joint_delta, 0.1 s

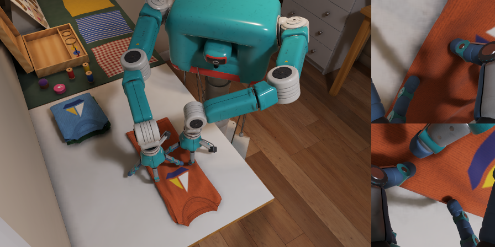R joints 87 14 -68 33 85 -86 6, 609 -86 31, -3 5 -100, 88 48 0, 54, tips 0 -33 123, 92 0 112, 0 34 123, -90 0 114. L joints 96 22 -92 71 -80 68 94, 512 4 28, 4 -8 -100, 88 47 0, 53, tips 0 33 123, 96 0 108, 0 -33 123, -96 0 108. Torso joints 369. Base. Camera 1150 187 982, -62 -19 -76, -30 96 0

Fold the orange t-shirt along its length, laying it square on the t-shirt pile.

R496490499485498505468501t500500500i503500497m500500500r496500496 L495493495492496494529501t500499500i501500500m500501500r500500500 B500500500
